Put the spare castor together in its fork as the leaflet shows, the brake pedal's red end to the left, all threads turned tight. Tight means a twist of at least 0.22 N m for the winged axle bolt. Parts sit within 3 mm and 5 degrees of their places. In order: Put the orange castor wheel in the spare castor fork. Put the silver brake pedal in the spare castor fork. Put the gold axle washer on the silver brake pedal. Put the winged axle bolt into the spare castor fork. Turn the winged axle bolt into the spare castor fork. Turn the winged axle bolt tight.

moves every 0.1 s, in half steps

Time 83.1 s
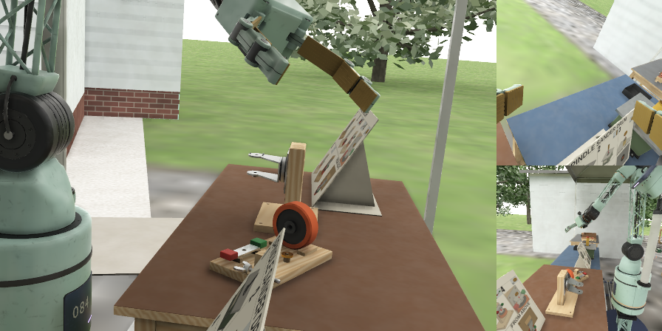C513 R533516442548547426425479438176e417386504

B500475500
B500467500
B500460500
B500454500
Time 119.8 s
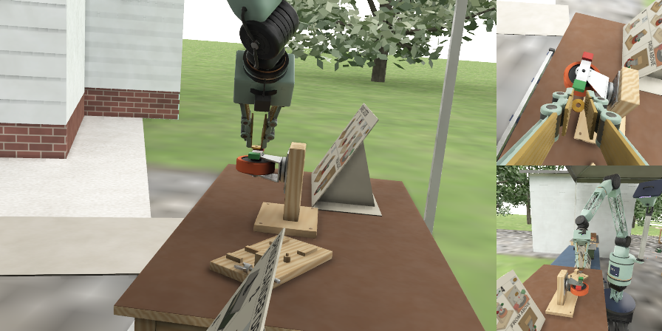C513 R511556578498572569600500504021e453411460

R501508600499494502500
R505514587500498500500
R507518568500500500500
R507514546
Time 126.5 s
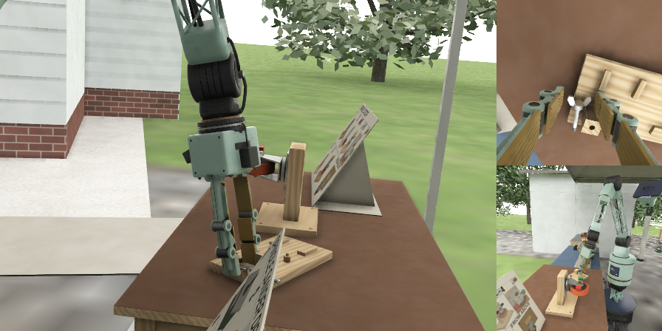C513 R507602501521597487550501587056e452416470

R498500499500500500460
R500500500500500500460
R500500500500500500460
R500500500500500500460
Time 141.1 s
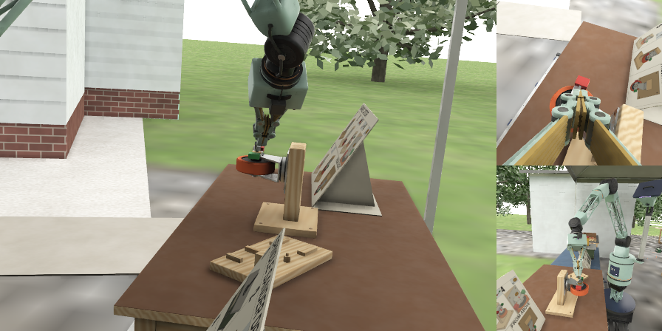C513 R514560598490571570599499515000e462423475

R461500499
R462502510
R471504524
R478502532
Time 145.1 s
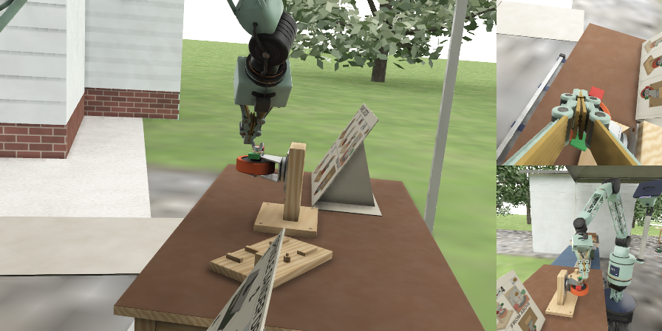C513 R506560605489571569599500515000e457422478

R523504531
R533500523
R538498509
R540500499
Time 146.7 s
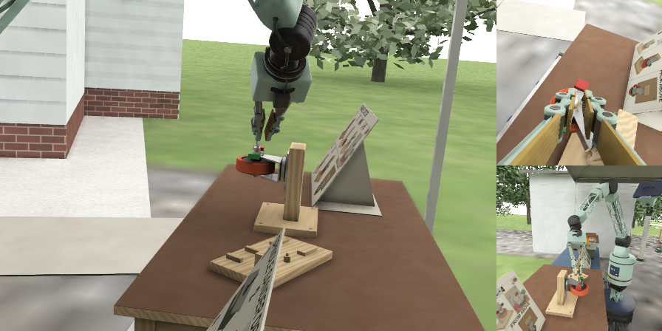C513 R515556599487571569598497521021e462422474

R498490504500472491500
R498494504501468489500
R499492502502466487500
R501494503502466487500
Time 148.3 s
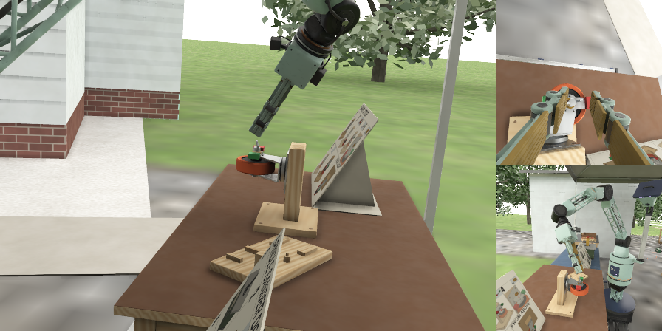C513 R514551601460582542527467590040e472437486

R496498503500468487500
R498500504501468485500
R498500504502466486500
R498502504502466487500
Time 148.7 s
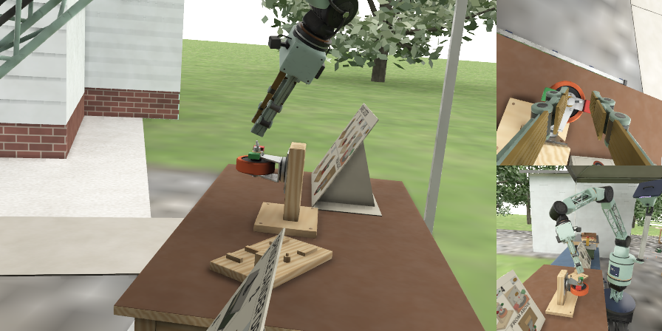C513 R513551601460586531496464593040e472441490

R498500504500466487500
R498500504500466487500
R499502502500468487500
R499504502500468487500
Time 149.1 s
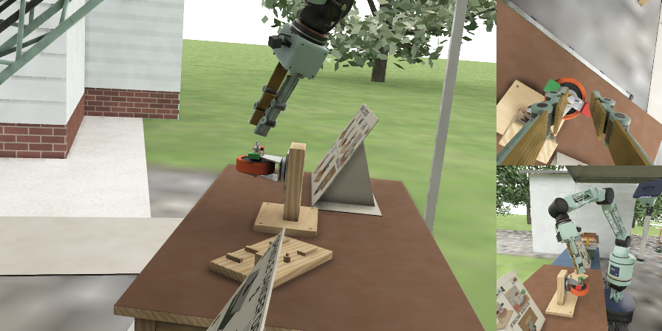C513 R513551602462590521469466589040e471445495

R496502503501466485500
R496502503501466485500
R498502504500466487500
R499504502500468487500
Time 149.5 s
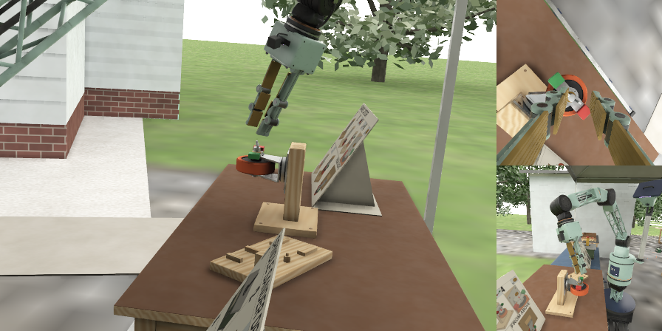C513 R512552602468594513443470576040e469447500

R498504504501468485500
R497502501501466485500
R499504502499466484500
R498506504499466484500
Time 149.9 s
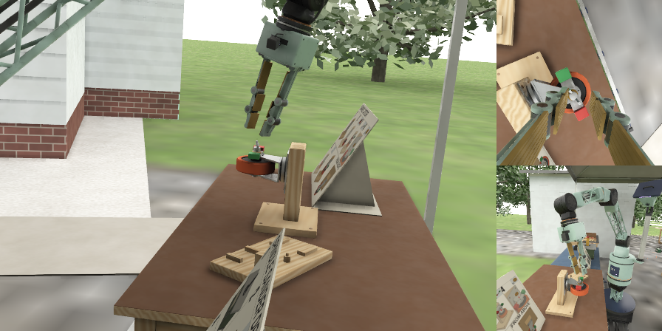C513 R512552603476597506422477558040e466448503

R498504504501468485500
R501506503501468485500
R499504502501466485500
R497506505501466485500
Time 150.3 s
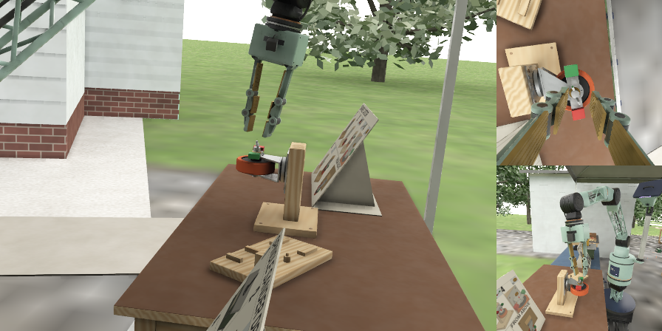C513 R512554604485599502408485536040e461447505

R498506504501468485500
R499506502501468485500
R499504502501468485500
R499504502500472487500
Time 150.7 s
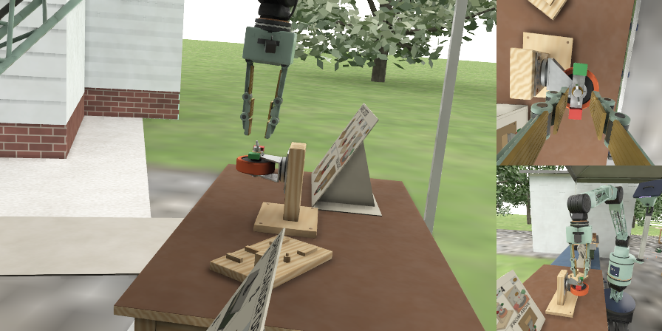C513 R512555604495600500401495512040e456444506

R499504502501480489500
R499504502500486491500
R497500501500492496500
R499500502501496498500
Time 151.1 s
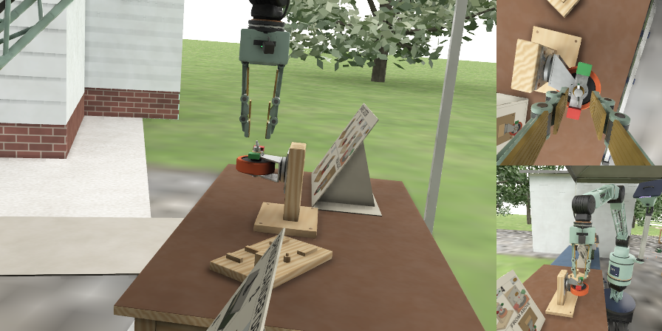C513 R511556604500600500400500502040e453442506

hold
hold
hold
R500502500500498500500
R500506500500494500500
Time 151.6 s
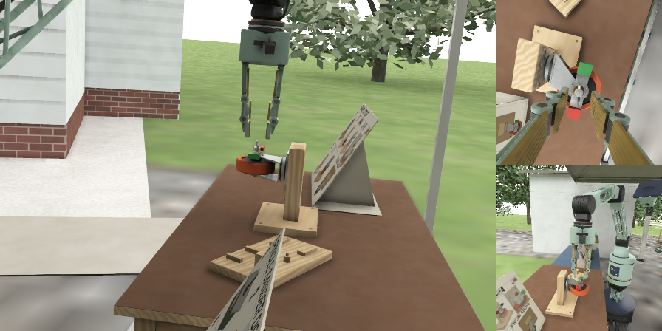C513 R512556604500600500400500501040e453442505

R500512500500490500500
R500514500500488500500
R500518500500490500500
R500520500500492500500
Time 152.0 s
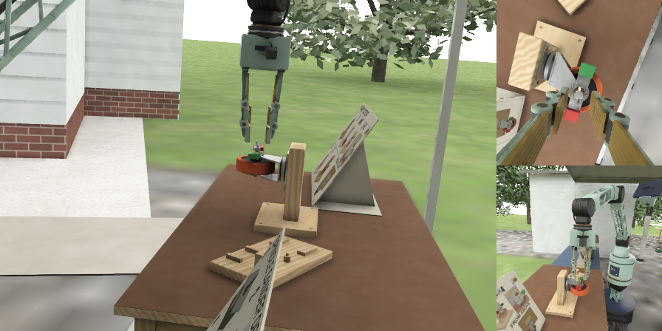C513 R512559604500600500400500492040e454443506

R500520500
R500516500
hold
R500502500
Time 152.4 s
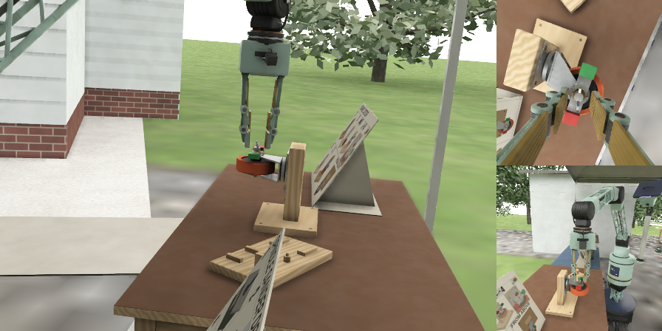C513 R512562604500600500400500491040e454444507

R500500500500500500460
hold
hold
hold
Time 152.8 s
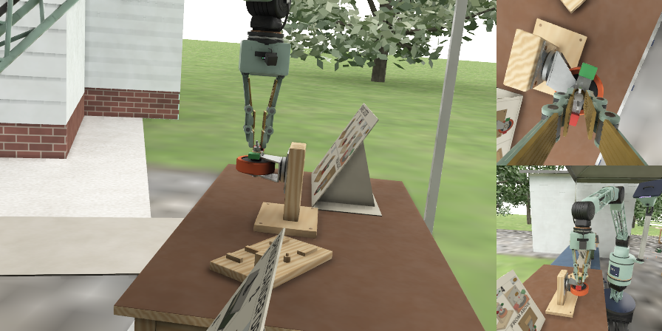C513 R512562604500600500400500491011e454444507

hold
hold
R500498500500504500500
R500498500500520500500
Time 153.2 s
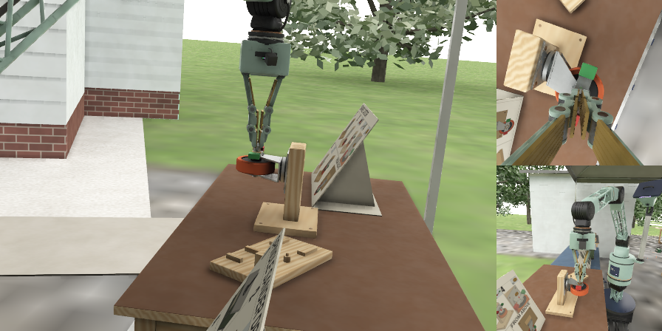C513 R512562604500600500400500494003e454444507

R498500499500540500500
R498500499500560500500
R498498499500574500500
R498500499500580500500
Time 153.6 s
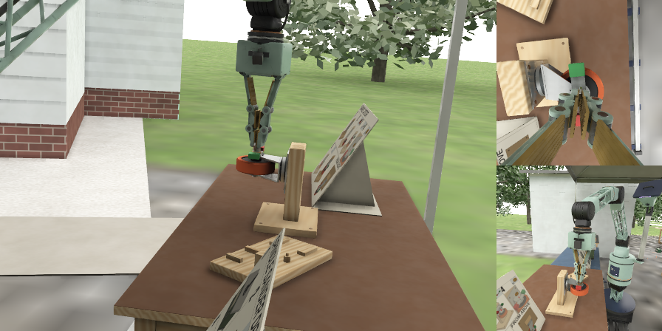C513 R512562604500600500409500542003e454444507

R498500499500580500500
R498500499500580500500
R498500499500580500500
R498500499500580500500
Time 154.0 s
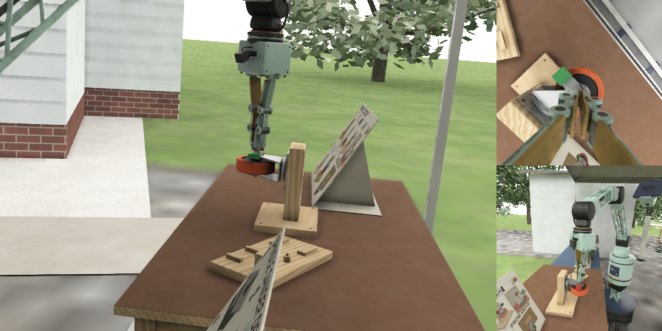C513 R512562604500600500450500587003e454444507

R498500499500582500500
R498500499500582500500
R497500501500580500500
R497500501500572500500
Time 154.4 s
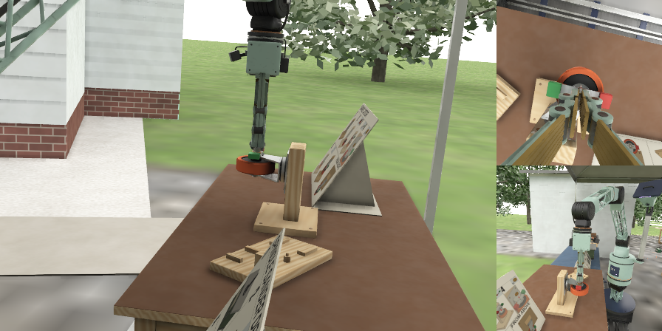C513 R512562604500600500510500599003e454444507

R497500501500558500500
R497500501500538500500
R497500501500518500500
hold
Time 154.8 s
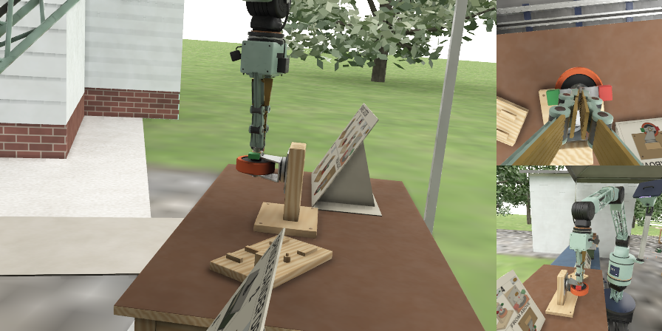C513 R512562604500600500533500594003e454444507

hold
R497500501500530500500
R497500501500560500500
R497500501500570500500
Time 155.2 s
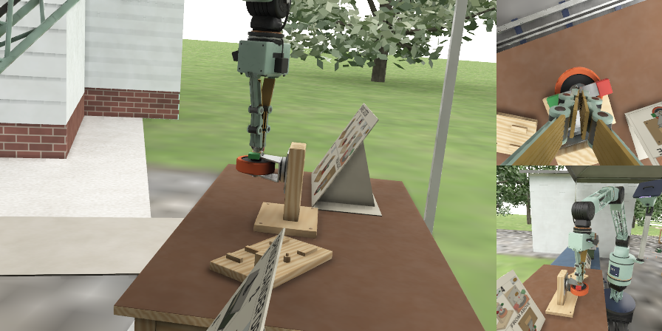C513 R512562604500600500554500584003e454444507

R497498501500566500500
R497498501500540500500
hold
R499498502500502500500
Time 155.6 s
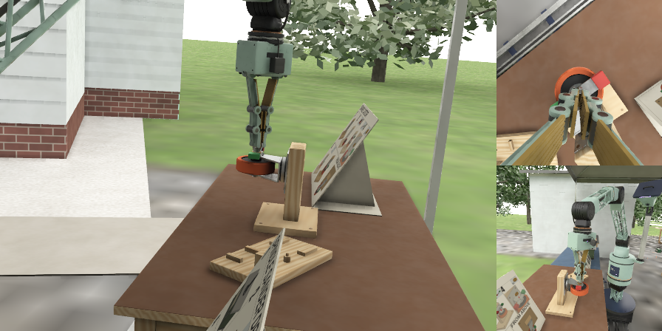C513 R512562604500600500577500563003e454444507

hold
R497498501500506500500
R497498501500530500500
R497498501500556500500
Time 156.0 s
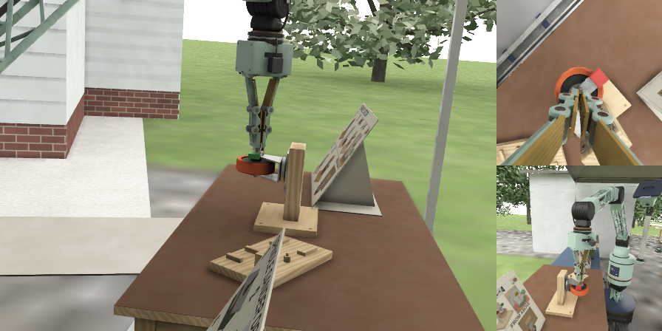C513 R512562604500600500584500555003e454444507

R499498502500568500500
R499498502500566500500
R499498502500542500500
hold
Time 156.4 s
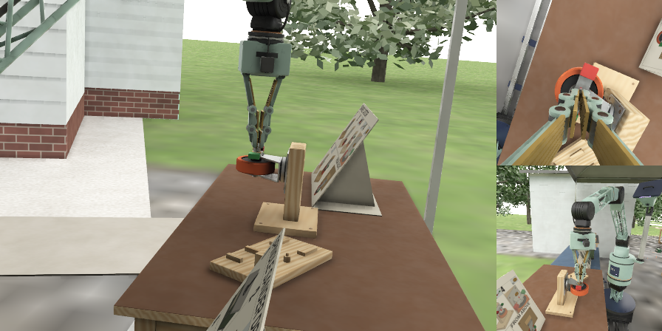C513 R512562604500600500599500514003e454444507

hold
hold
R499498502500526500500
R499498502500552500500
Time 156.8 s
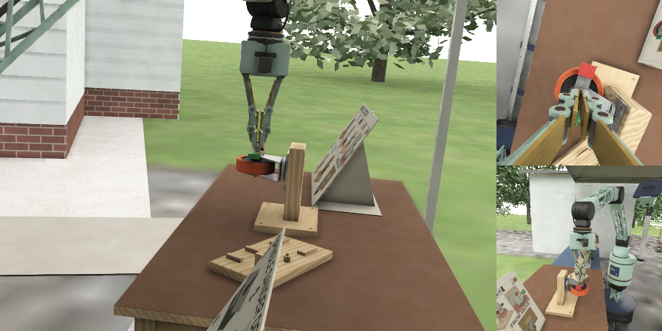C513 R512562604500600500600500499003e454444507

R499498502500560500500
R499498502500556500500
R499498502500534500500
hold
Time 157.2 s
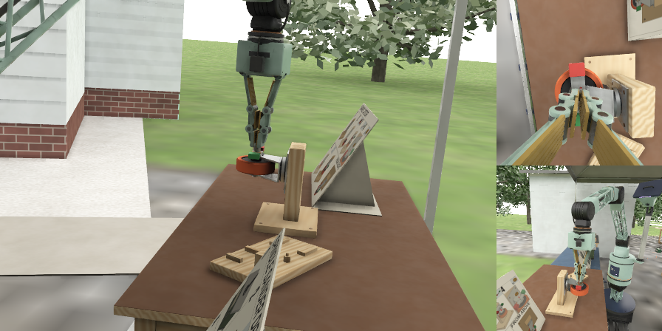C513 R512562604500600500595500468003e454444507

R499498502500502500500
hold
hold
R499498502502500501540
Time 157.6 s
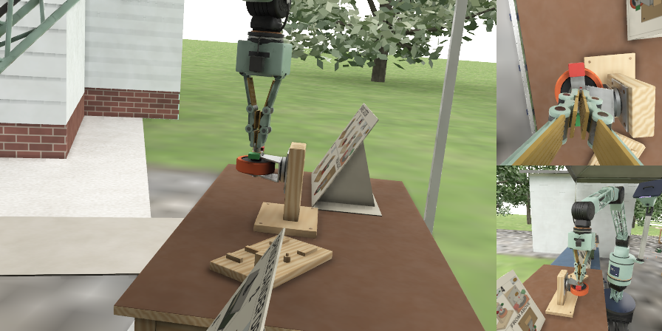C513 R512562604500600500594500467003e454444507

R499498502502500501540
R499498502500500500540
R500500500500500500540
hold
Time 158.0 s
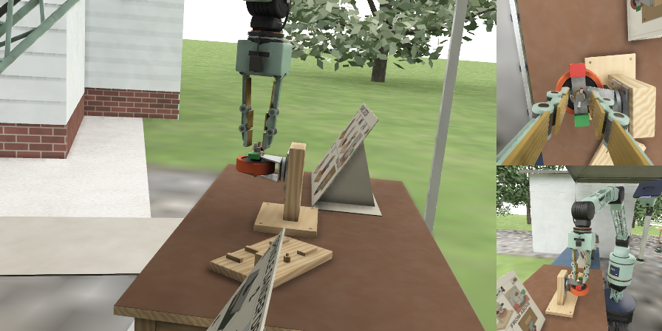C513 R511562604500600500594500467037e454444507

R500500500
R499498502500496500500
R500500500500478500500
R500502500500458500500
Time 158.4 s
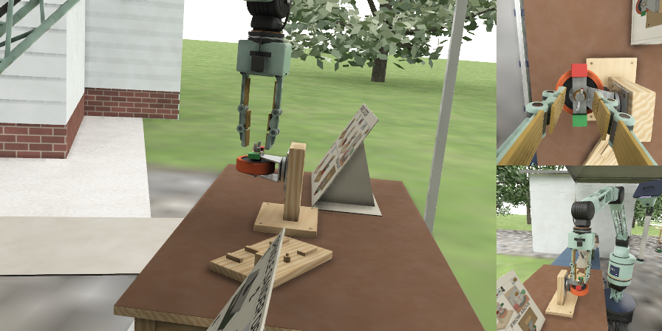C513 R512562604499600500598501478049e454444507

R500500500500438500500
R500500500500424500500
R500500500500420500500
R500500500500420500500
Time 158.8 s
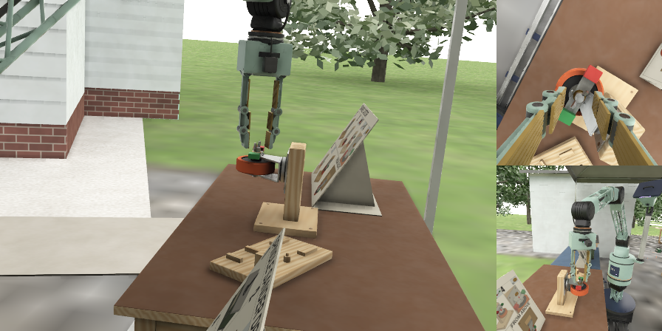C513 R512562604500600500594501535049e454444507

R500500500500420500500
R500500500500420500500
R500500500500420500500
R500500500500420500500
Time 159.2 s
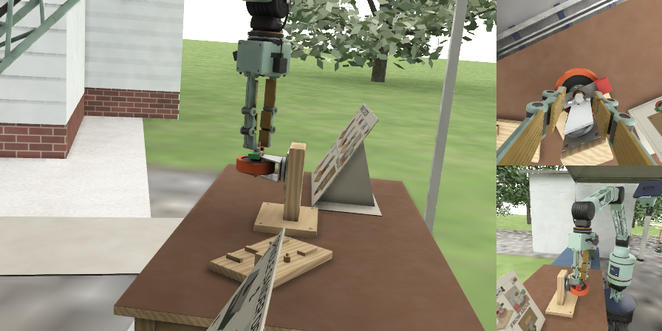C513 R512562604500600500555500584049e454444507

R500500500500420500500
R500500500500420500500
R500498500500420500500
R500500500500420500500
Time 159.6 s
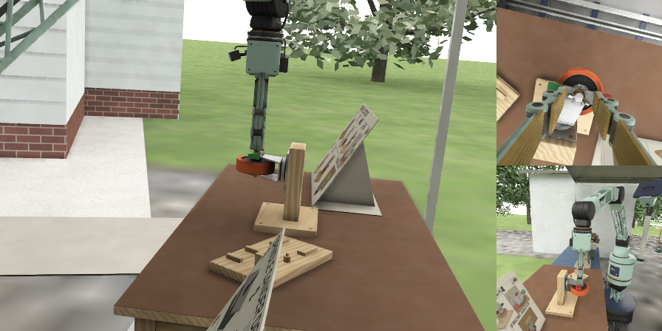C513 R512562604500600500495500600049e454444507

R500500500500420500500
R500500500500420500500
R501500498500420500500
R501500498500420500500
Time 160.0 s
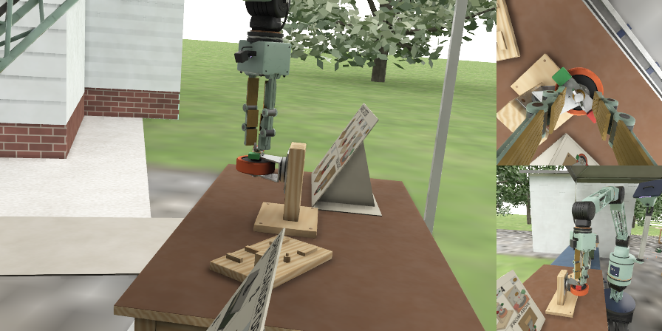C513 R512562604500600500437500578049e454444507

R500500500500422500500
R499500502500428500500
R500500500500438500500
R500500500500458500500
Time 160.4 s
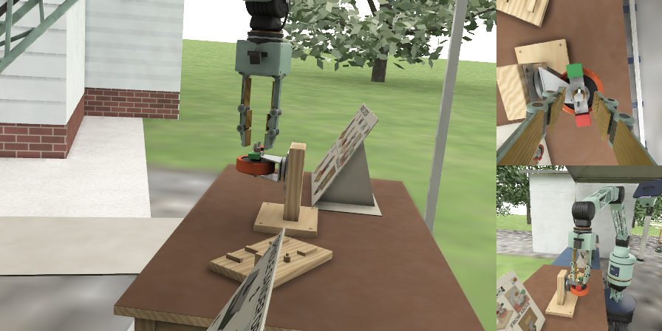C513 R512562604500600500407500537049e454444507

R500500500500482500500
hold
hold
R500500500500500500460
R500500500500500500460
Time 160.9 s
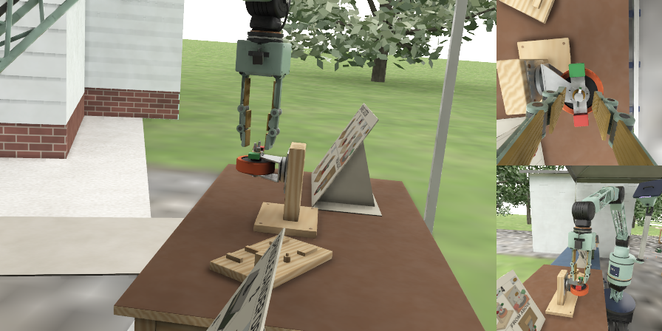C513 R512562604500600500405500532049e454444507

R500500500500502500460
R500500500500500500460
R500500500500500500468
hold
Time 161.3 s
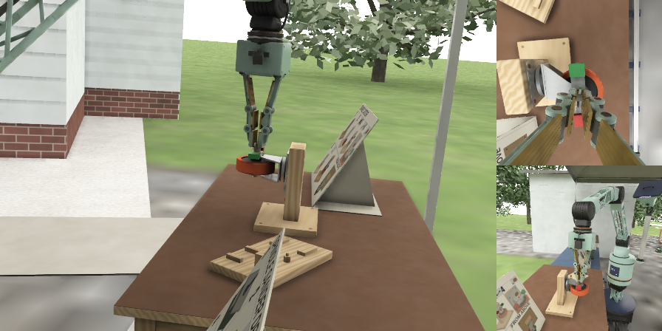C513 R512562604500600500405500533004e454444507

hold
hold
hold
hold
R500498500500530500500
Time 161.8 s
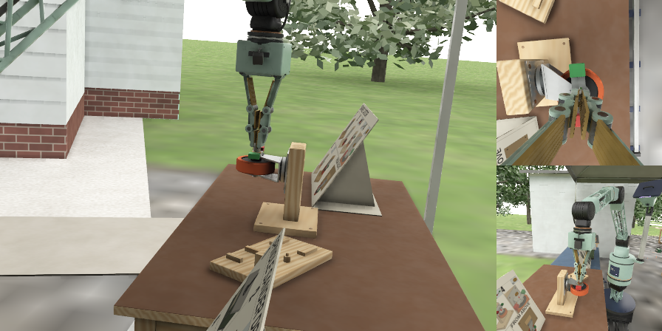C513 R512562604500600500407500536003e454444507

R500498500500560500500
R500498500500570500500
R499498502500566500500
R499498502500540500500
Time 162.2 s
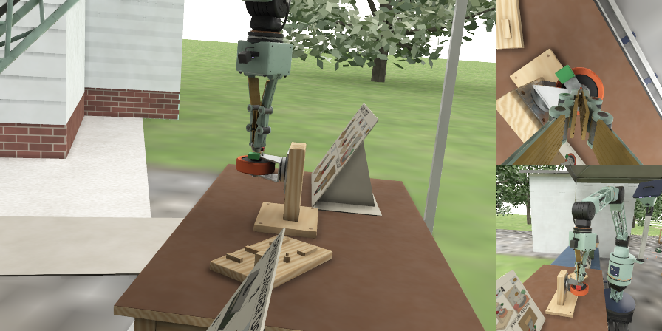C513 R512562604500600500435501576003e454444507

hold
hold
R500498500500530500500
R500498500500560500500
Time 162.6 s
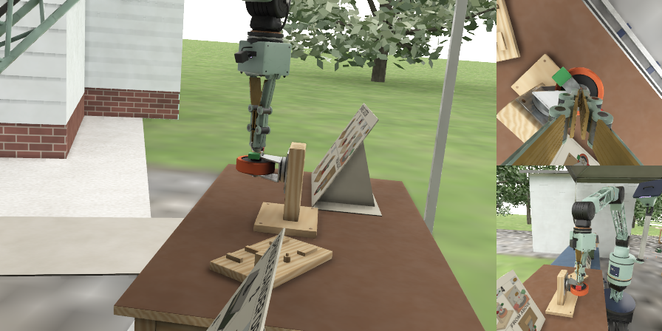C513 R512562604500600500450501587003e454444507

R500498500500570500500
R499498502500566500500
R499498502500540500500
hold
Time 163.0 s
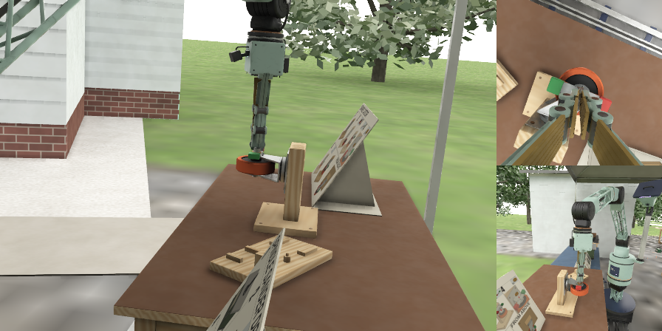C513 R512562604500600499486501599003e454444507

hold
R500498500502532501500
R500498500502562501500
R499498502500570500500
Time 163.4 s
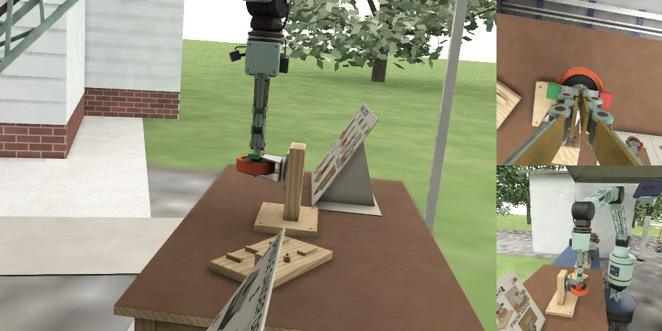C513 R512562604500600500516500599003e454444507

R499498502500566500500
R499498502500542500500
hold
R499498502500506500500
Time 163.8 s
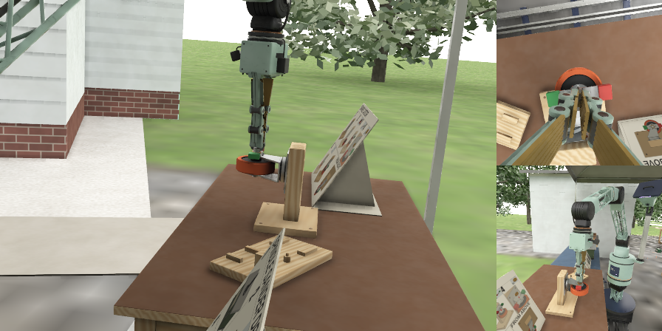C513 R512562604500600499538501593004e454444507

hold
R499498502500506500534
hold
hold
hold
